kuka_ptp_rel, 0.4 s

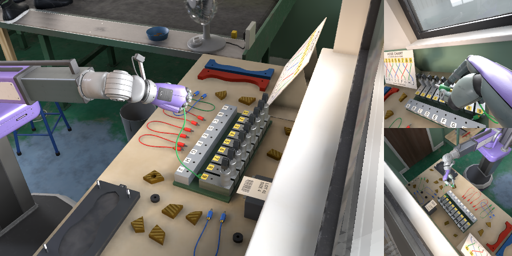R joints -11 101 192 49 -62 8, 764 319 308, -20 77 -61, 97 25 0, 0, tips 18 38 121, 16 61 122, 7 33 70, -8 29 64, -17 31 56. Torso joints 590. Base. Camera 1395 -474 962, -48 63 -61, 81 58 -4

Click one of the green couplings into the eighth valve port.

PTP_REL {A1 0.08, A2 5.38, A3 47.0, A4 -1.87, A5 -3.60, A6 4.43}
SET_thumb({thumb_x -0.6, thumb_y -3.5, thumb_z 1.1})
SET_index({index_x -0.6, index_y 5.8, index_z 1.8})
